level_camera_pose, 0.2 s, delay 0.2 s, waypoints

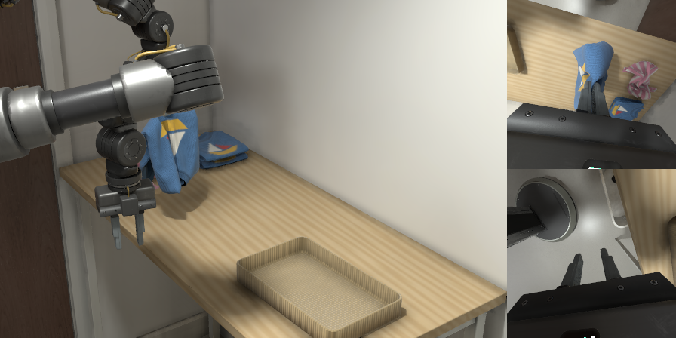R -253 725 1277, 0 100 0, 93 0 37, 34. L -214 574 1636, 8 100 6, -57 -1 82, 4. Base. Camera 867, 0 41 91, 100 0 0
R437681569500600500593500537034 L447643659508600506443499582004 B500500500

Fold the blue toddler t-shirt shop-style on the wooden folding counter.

R437682569500600500593500537035 L452645658509599506473497596000 B499500500
